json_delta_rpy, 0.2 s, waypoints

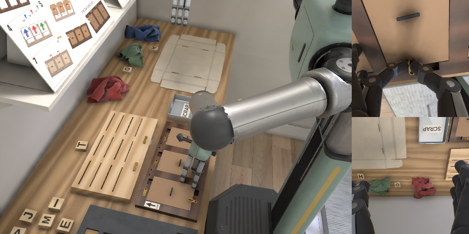R 530 -280 408, 0 0 -100, 0 100 0, 126, tips 0 -75 145, 23 74 147, 0 74 147, -23 74 147. L 374 167 34, 1 2 -100, -35 -94 -2, 1, tips 0 9 144, 23 -78 145, 0 -10 147, -23 -78 145. Base. Camera 414 912 963, 6 -73 -68, -99 -15 8

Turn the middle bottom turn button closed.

{"right": {"position": {"x": -0.2, "y": 0.5, "z": 0.0}}, "left": {"position": {"x": 0.0, "y": 0.0, "z": 2.0}, "rotation": {"roll": 0.0, "pitch": 0.1, "yaw": 10.0}, "grip": 0.00, "thumb": {"thumb_x": 0.0, "thumb_y": 1.0, "thumb_z": 0.0}, "index": {"index_x": 0.0, "index_y": -0.1, "index_z": -0.1}, "middle": {"middle_x": 0.0, "middle_y": 0.0, "middle_z": -1.0}, "ring": {"ring_x": 0.0, "ring_y": 0.1, "ring_z": 0.1}}, "base": {"forward": 0.5, "left": 0.5, "turn_left": 0.0}}
